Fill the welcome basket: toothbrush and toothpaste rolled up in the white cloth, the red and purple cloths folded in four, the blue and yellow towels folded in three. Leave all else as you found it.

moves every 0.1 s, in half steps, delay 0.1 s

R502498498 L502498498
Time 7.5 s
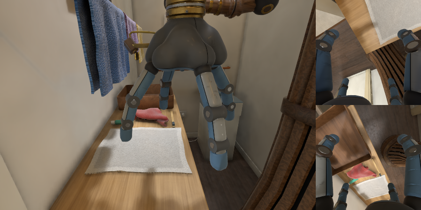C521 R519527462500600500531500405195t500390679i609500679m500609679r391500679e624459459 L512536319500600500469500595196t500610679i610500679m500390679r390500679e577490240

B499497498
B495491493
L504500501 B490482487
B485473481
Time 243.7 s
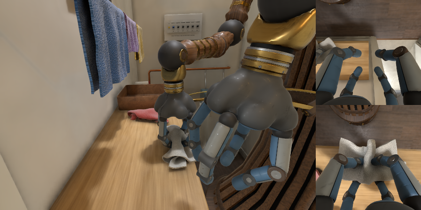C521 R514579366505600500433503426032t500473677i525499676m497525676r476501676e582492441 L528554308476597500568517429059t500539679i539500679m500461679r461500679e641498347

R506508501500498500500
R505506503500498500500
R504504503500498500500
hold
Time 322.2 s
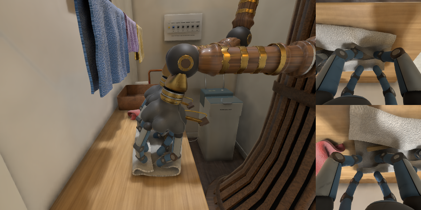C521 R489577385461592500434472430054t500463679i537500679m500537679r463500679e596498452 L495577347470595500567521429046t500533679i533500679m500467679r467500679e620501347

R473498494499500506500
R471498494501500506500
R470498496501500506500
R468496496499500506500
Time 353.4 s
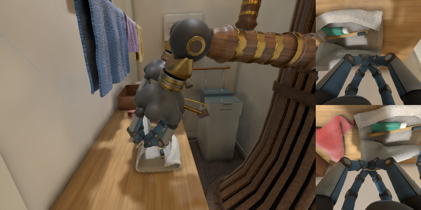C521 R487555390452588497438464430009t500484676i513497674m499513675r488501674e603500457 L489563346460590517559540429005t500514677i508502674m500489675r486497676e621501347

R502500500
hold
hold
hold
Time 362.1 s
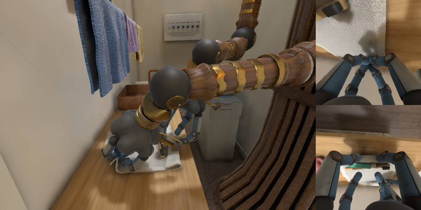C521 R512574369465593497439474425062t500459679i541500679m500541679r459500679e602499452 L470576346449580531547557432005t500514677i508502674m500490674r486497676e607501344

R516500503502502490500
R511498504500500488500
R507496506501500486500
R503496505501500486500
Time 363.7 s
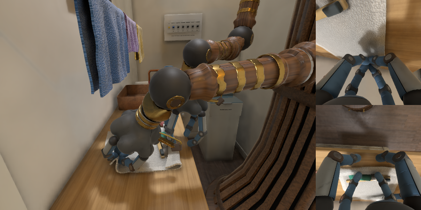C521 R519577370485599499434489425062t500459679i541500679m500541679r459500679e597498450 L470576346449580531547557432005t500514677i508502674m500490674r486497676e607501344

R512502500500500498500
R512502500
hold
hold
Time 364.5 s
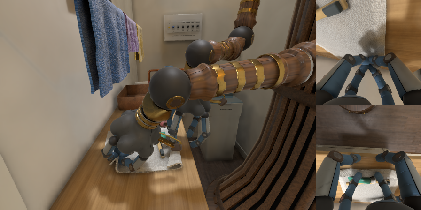C521 R521578370486599499434490425062t500459679i541500679m500541679r459500679e598498450 L470576346449580531547557432005t500514677i508502674m500490674r486497676e607501344

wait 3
R504498503
R505498503
R506496501
R506494501498500498500
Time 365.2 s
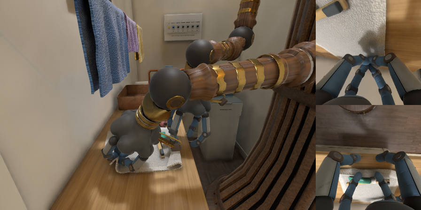C521 R522577370486599499434490425062t500459679i541500679m500541679r459500679e599498450 L470576346449580531547557432005t500514677i508502674m500490674r486497676e607501344

R502486502t500501500i499500500m500499500r501500500
R497480504500500500500
R495480503t500503499i496500499m500496499r504500499
R493484503t500501500i499500500m500499500r501500500
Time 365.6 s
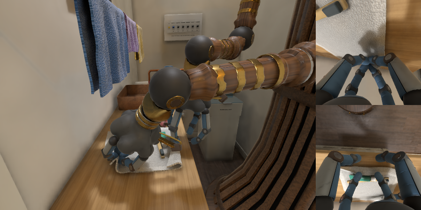C521 R521574370487599499434490425059t500460679i539500678m500539678r460500678e598498450 L470576346449580531547557432005t500514677i508502674m500490674r486497676e607501344

R489488504t500502499i497500499m500497499r503500499
R485490505t500505499i493500498m500493498r507500498
R482492507t500501500i500500501m500500501r500500501
R484496507t500503499i495500499m500495499r505500499
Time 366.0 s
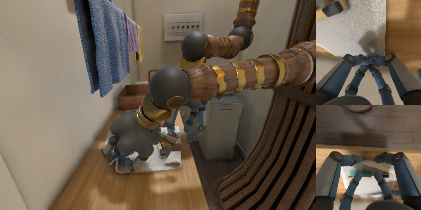C521 R517572371487599499434490425052t500464678i536500678m500536678r464500678e596498450 L470576346449580531547557432005t500514677i508502674m500490674r486497676e607501344

R493498507t500498501i503500501m500503501r497500501
Ri502500501r498500501
hold
hold
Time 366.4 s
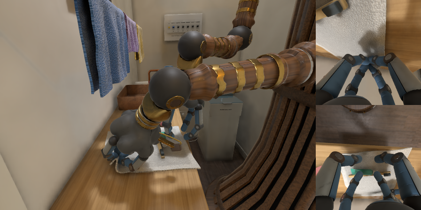C521 R516572371487599499434490425055t500463679i537500679m500537678r463500679e596498450 L470576346449580531547557432005t500514677i508502674m500490674r486497676e607501344

Lt500493497i494498497m500508496r511503494
L500498502t500499499i501498501m500501500r504503498
L498498502t500507501i512498504m500491503r494503501
L498498502t500506502i512499505m500491504r494503502
Lt500511502i514499504m500487503r488502502
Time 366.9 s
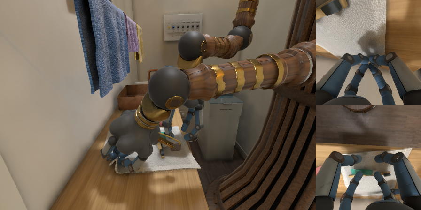C521 R516572371487599499434490425055t500463679i537500679m500537678r463500679e596498450 L469576346449580531547557432016t500519678i517500677m500483677r483500677e606501344

L500496502t500506502i506500502m500494502r493501502
Lt500507500i508500500m500492500r492500500
L500494502t500501500i503500500m500497500r498500500
Lt500505500i507500500m500493500r494500500
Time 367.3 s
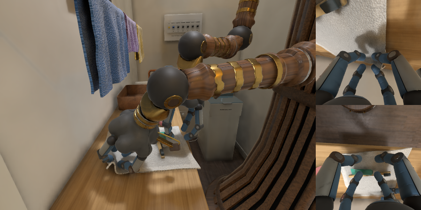C521 R516572371487599499434490425055t500463679i537500679m500537678r463500679e596498450 L469576346449580531547557432033t500527679i526500679m500474679r474500678e606501344

Rt500499500i502500500m500501501r499500500 L500494500t500502500i503500500m500497500r497500500
R502498513500502498500 L506486499498500500500t500506500i507500500m500494500r494500500
R501498527501504494500t500498500i502500500m500502500r498500500 L513474498496498499500t500502500i503500500m500498500r498500500
R502498541500506492500t500498500r498500500 L521464498493494496500t500506500i506500500m500493500r494500500
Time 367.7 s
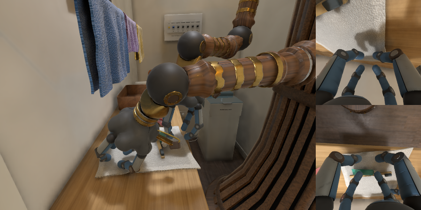C521 R516572375490599500432493427058t500461679i539500679m500539679r461500679e596498450 L471572345449581529548555432043t500532679i532500679m500469679r469500679e608501344

R502498549500508490500t500498500i502500500m500502500r497500500 L526458495489494494500t500502500i502500500m500497500r497500500
R503500547500508490500r498500500 L533468499489494492500t500506500i506500500m500494500r494500500
R501500537500504490500t500498500i502500500m500502500r498500500 L538482502489494492500t500502500i503500500m500498500r497500500
R502500529502502492500t500499500 L550494504489494492500t500504500i505500500m500495500r495500500
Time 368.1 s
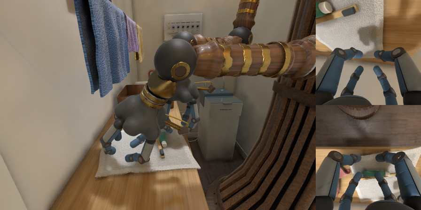C521 R517572383497600499429497430062t500459679i541500679m500540679r459500679e598499453 L477567344452585521554547430053t500537679i536500679m500464679r464500679e614501346

R502498523501500496500t500499500m500502500r499500500 L562502506488494489500i503500500m500497500r497500500
R504500519501500496500i501500500 L576506509486494487500t500504500i503500500m500496500r497500500
R504500519501500496500t500499500i501500500r499500500 L586506509487494485500i502500500r498500500
R503500517501500496500t500499500i501500500 L590508510489494485500t500503500i503500500m500497500r497500500
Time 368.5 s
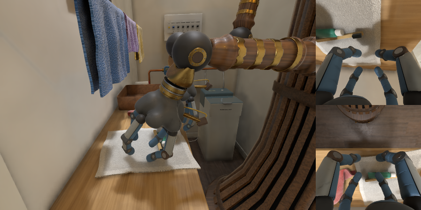C521 R517572388500600500429500430065t500458679i542500679m500542679r458500679e598499454 L496568345460591509562534429062t500541679i540500679m500460679r460500679e626501348

R503502515t500498500i501500500m500501500r499500500 L589510512488496487500t500502500i503500500e557492520
R502502513500500498500t500499500i501500500r499500500 L585512513490496488500t500502500m500498500r498500500
R502502511499500496500 L577512512492496490500t500502500i502500500m500498500r498500500
R503502507 L563514511495498493500
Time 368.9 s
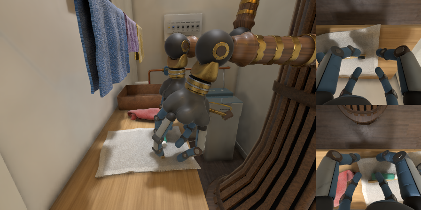C521 R518573390503600500429502430067t500457679i543500679m500543679r457500679e598499454 L512571346467594502566524429066t500543679i543500679m500457679r458500679e639499352

R503502507500500498500 L549514508497500495500
R501506504 L539516508
R502508502500500498500 L533520509
R504510503 L525522507
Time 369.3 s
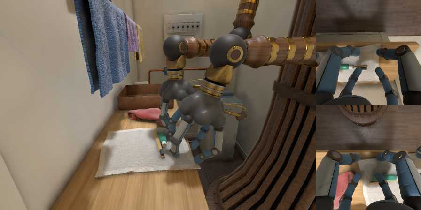C521 R518575391504600500429503430067t500457679i543500679m500543679r457500679e598499454 L522575348469595500566522429068t500544679i543500679m500457679r457500679e647497353

R502510502 L521522506
R502512502 L513522505
R502514502 L505522503
R502514500 L504520501
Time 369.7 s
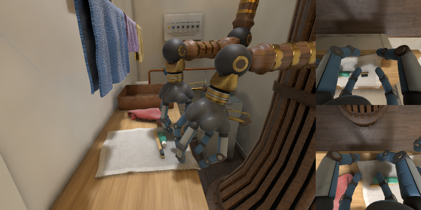C521 R518578392504600500429503430067t500457679i543500679m500543679r457500679e597499454 L524581349469595500566522429068t500544679i543500679m500457679r457500679e649496353

R502514500 L502518500
R504510501 L502512500
R506504501 L504506501500500502500
R512504500499500504500 L508506502501500506500r499500501
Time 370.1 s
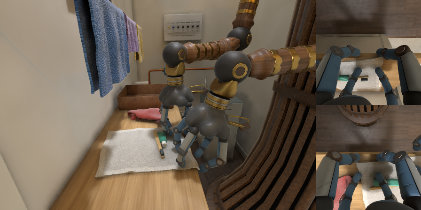C521 R518580391504600500429502430067t500457679i543500679m499543679r457500679e598499454 L524582349467594500566523429068t500544679i543500679m500456678r457500678e649496353

R518504500499500506500 L508506500500500508500r499500501
R523504498501500506500m501501500 L510506500500500508500
R521504498500500508500 L510506500500500510500m501500501
R519506498500500512500 L509506498500500510500
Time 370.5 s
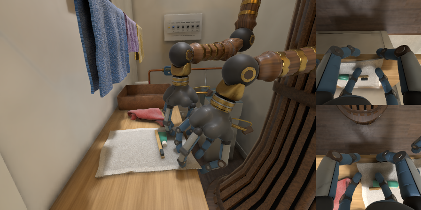C521 R521580391498600500429499430067t500457679i543500679m499543679r457500679e603500456 L525583348461592501564528429069t500544679i543500679m499455679r456498679e654494354

R518506500501500515500 L511506498500500510500m502501500r500502500
R516508499500500520500m502500501 L510506500500500512500
R516510499499500526500 L510508500499500514500r500503500
R516512499500500533500r500499500 L510508500499500514500m502502500r501503500
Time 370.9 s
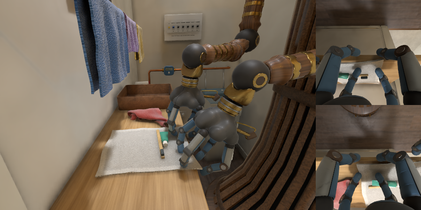C521 R523581390482598500430487430068t500457679i543500679m499544679r457500679e612501460 L526584348452588501561534429070t500544679i543500679m499455679r455499679e659492354

R516514499501500535500 L511506498499500514500m502503499
R516514499501500537500 L511506498501500515500
R516514499501500535500m503499500 L509508498501500515500m502503499r502503500
R518512500500500531500m503498500 L509506498499500514500
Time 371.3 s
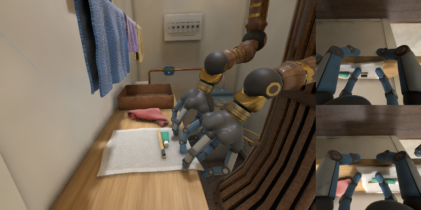C521 R525583390457590501435470430069t500457679i543500679m499545680r456500679e624501466 L527585348442582501557541429068t500544679i543500679m500456679r455500679e664490354

R519510498499498526500m504498499 L511506498500500512500
R519508498500498522500m504497499 L513506498500500510500r502503499
R519508498500500520500 L515504499500500508500
R519508498500500518500 L515504497500500508500
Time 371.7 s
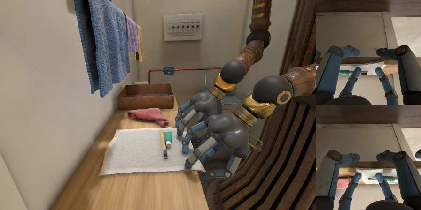C521 R528585389442581500442458430068t500457679i543500679m501544679r456500679e630500469 L528585347436576501553546429068t500544679i543500679m500456679r456501679e668488353

R521506498501500516500m502497499 L515504497498500508500
R521506498501500515500 L517504497499500506500
R519506498499500514500 L517504497501500504500r501501500
R516504501500500510500 L515504499501500504500
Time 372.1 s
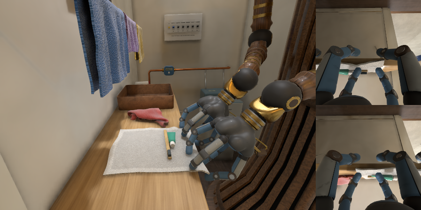C521 R531586389432574500447452430067t500457679i543500679m501544679r456500679e633500471 L531586346432573501551549429068t500544679i543500679m500457679r456501679e671487351

R512502500501500506500e500500508 L510502500
L506502499
R502502500m501497499 L502502500500500500500
L502502500
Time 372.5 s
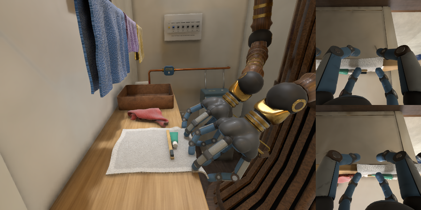C521 R533586389430572501449451430067t500457679i543500679m501543679r456500679e633500472 L532586346430572501550550429068t500544679i543500679m501457679r456500679e672486350

Lm500501500
hold
Rm500498500
R502502502500500500500t500499500i501500500m500499500 Lr501501500
R500502502499500504500r499500500 L500504500499498504500
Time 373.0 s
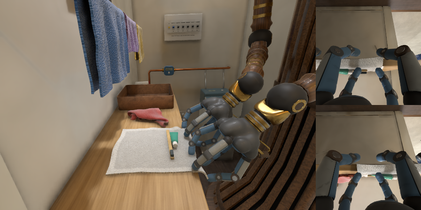C521 R533586388430572500449450430067t500457679i543500679m500543679r456500679e633500472 L532586346430572501550550429068t500544679i543500679m500456679r456500679e673486350

R496504501500500508500t500499500i501500500m500499500 L498506502498498508500t500501500i501500500m500500501r500501499
R494506501500500508500i501500500m501500500 L496506501500500508500m500499500
R490504500500500508500m500501500r499500500 L491506502501502506500i501500500
R485502501 L484504501499500504500
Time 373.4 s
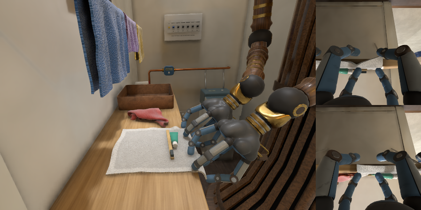C521 R531586389426567500452447430068t500456679i544500679m500543679r456500679e632500471 L531586346426567501547553429069t500545679i544500679m500456679r456500678e672486349

R479500502 L480502500r500501501
R479500502r499500500 L480498500
R484498501t500502500i498500500m501498500r502500500 L484498501t500498500i498500500m501502500r501500501
R492496500t500503499i495500498m500496499r504500499 L491498502t500497499i497500499m500503499r502500499
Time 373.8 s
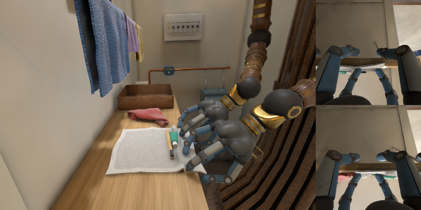C521 R527586389425567501452447430068t500456679i544500679m500544679r455500679e631500470 L527586346425567501547553429069t500544679i544500679m500456679r456500679e669488350

R498494500t500502500i497500500m500498500r502500500 L500496502t500493498i492500498m500508498r507500498
R502494500500500498500i499500500 L502494500500500498500t500497500i497500500m500504500r504500500
Rt500503500i495500499m500495499r505500499 L502494500t500498500i497500500m500503500r503500500
R504494501500500498500t500501500i498500500m500499500r501500500 L504496501500500498500t500501501i501500501m500499501r499500501
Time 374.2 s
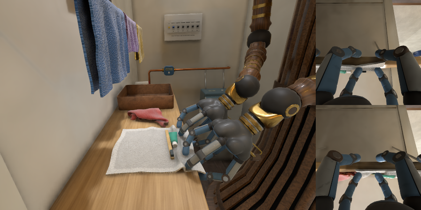C521 R527585389426567501452448430061t500459678i539500678m500540678r459500678e631500470 L527585346426567501547552429059t500539678i539500678m500461678r460500678e669488350

R504494501t500504500i496500500m500496500r504500500 L504496501500500498500t500496501i497500501m500503501r504500501
R504494501498500498500t500504501i497500501m500497501r503500501 L504494501500500498500i497500501
R504494501t500504500i496500500r504500500 L504492501500500498500t500495500i496500500m500505500r505500500
R502494500500500498500t500505500i495500500m500496500r505500500 L504494501498500498500t500495500i495500500m500505500r506500500
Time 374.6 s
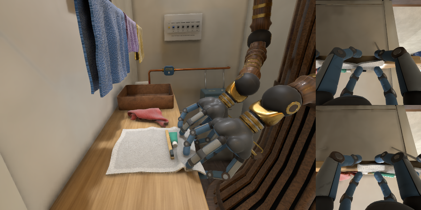C521 R528584389427568500451448430054t500463679i536500679m500537679r462500679e632500471 L527584346427569501548552429052t500535679i536500679m500464679r464500679e670487350

R502496500t500505500i495500500m500495500r505500500 L502496500498500498500t500496498i495500498m500505498r505500498
R504496501500500498500t500505500i495500500m500495500r504500500 L502496502500500498500t500492496i488500495m500511495r512500495
R504496501t500505500i495500500m500495500r505500500 L502496502t500488494i483500492m500517492r517500492
R504496501t500505500i495500500m500495500r505500500 L504496501i485500494m500515494r515500494
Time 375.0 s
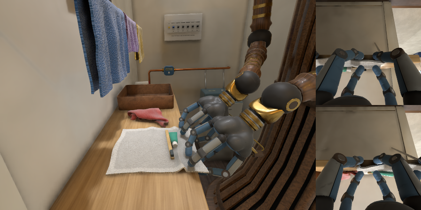C521 R528583389428569501450449430043t500470679i531500679m500532679r468500679e632500471 L528584346428570501549551429031t500526675i524500674m500475674r476500675e670487351

R504496503t500505500i495500500m500495500r505500500 L504494501i492500497m500508497r508500497
R504494501t500504500i495500500m500495500r505500500 L504494501500500498500t500497500i496500499m500504499r504500499
R504494501500500498500t500505500i495500500m500495500r505500500 L504494501
Ri496500500m500495500r505500500 Li498500500m500502500r502500500
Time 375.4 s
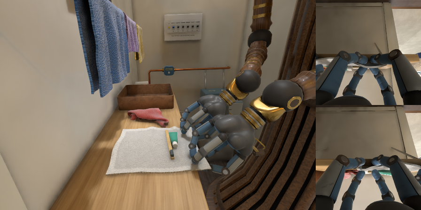C521 R529583389429570501450450430031t500475679i525500679m500526679r474500679e632500471 L528583346429570501549551429016t500519673i516500671m500484671r484500672e671487351

R502498500t500505500i495500500m500494500r505500500 L502498500t500498500i498500500m500503500r503500500
R502496500i496500500m500495500r505500500 L502496500t500497500i497500500
R504496501t500503499i495500498m500495498r505500498 L504496501m500503499r503500499
Rt500508496i488500494m500488494r512500494 Lt500497500i496499499m500504499r504500499
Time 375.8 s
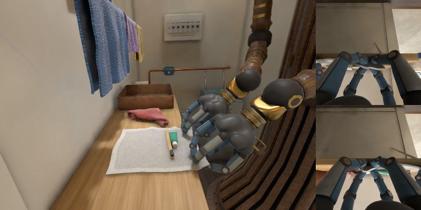C521 R529582389429570501450450430020t500480679i520500679m500520679r479500679e632500471 L529582346429570501549551429013t500518674i515501672m499485672r485500672e672486351

R504498501t500512494i483500491m500483491r517500491 L504498501t500497499
R504498501i485500492m500486492r514500492 L504498501t500496499i496499498m501505498r505500498
R504500503i489501494 L504500501i495499498m501505498
R504502503t500507496 L504500501r505501498
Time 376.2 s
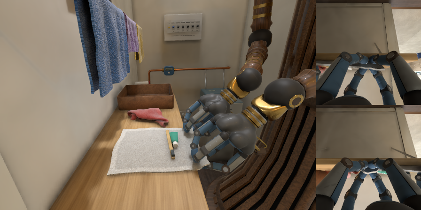C521 R530582389429570501450450430007t500486676i513499675m498513675r485502676e633500472 L529582346429570501549551429010t500516674i514501673m499486673r486498673e672486351

R504502503i489501494 L504500501t500496499i494499498m501505498r506502498
R504500501 L504500501t500496498m501506497
R504500501r512498494 Li494499497r507502497
Rm502490494 Lt500495498i494499497m501507497
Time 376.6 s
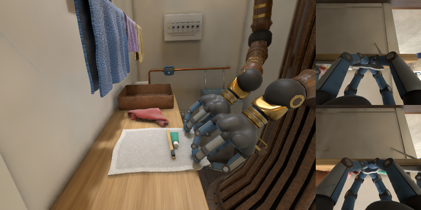C521 R530582388429570501450450430006t500487676i512498675m498512675r485502676e633500472 L530582346429570501549551429009t500515675i513501673m498487673r486498674e672486351

L502500500i494499497
R502500502
Lt500495497i493499496r508502496
Lm502507496
R500494502499500496500 L500494498499500496500
R500488502499500494500 L500488498499502494500i493498497
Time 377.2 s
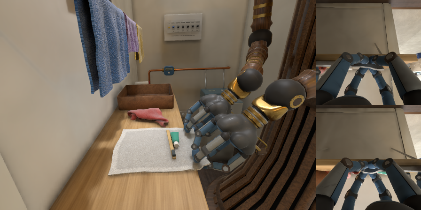C521 R530582388430572500449450430006t500487676i512498675m498513675r485502676e633500472 L530582346430572501550549429008t500515675i513502673m498487673r486498674e672486351

R497484504500500492500 L498482500500502492500t500495497
R495480503500502488500 L496480499498500487500
R491478502499502485500 L492478498499500485500
R489478502499500485500 L492478498499500485500
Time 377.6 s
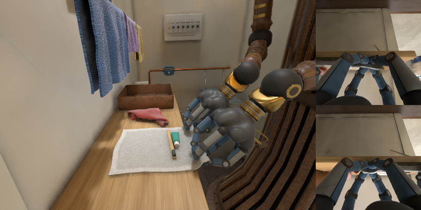C521 R530578389436577500445454430006t500487676i512498675m498512675r485503676e633500471 L529578346436577501553545428008t500515675i513501674m498487674r486498674e671487352

R489478502501500484500 L490476498499500485500
R489478502502500482500 L490476498500500482500r508502496
R487476502500500480500 L488478498500500480500i493499496
R483476503498500477500 L484476499500500478500
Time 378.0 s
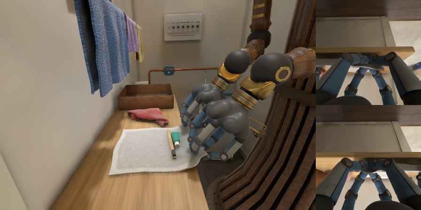C521 R527573389449586500439463430006t500487676i512498675m498512675r486503676e629501469 L527573346448586501559536428008t500515675i513501674m498487674r487498674e666490353

R479480502500500478500 L482480500501500476500
R479484502500500478500m502490494r511497494 L480484498499500475500t500494497
R477490502501500476500t500507496 L480490498499500475500
R475492501499500473500 L478492500499500475500
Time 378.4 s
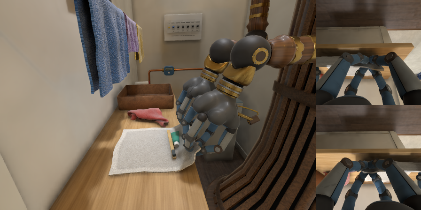C521 R523571389464593500433475430006t500487676i512498675m498512675r486503675e621501464 L523571346464593500565525428008t500514676i513502674m498487674r487497674e653495352

R473492503499500473500 L476494499499500473500m502508496r508503496
R473494503501500474500 L474494499499500473500i492498496
R475496503501500476500 L474494499499500475500
R475496503498500477500r511497494 L476496499501500476500
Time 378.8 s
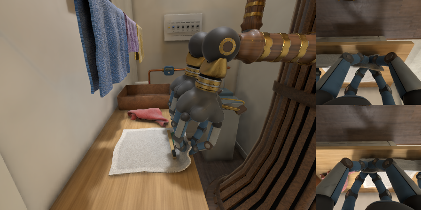C521 R518571389481598500430486430006t500487676i512498675m498512675r486503675e609501459 L518571346480598500568514428008t500515676i513502674m498487674r487497674e637499350

R477498503498502477500 L478498500500500478500r509503496
R477500502500500478500 L480500498500500480500
R477502502500500480500 L480504498500500480500
R477506502500500480500 L480506500500500480500
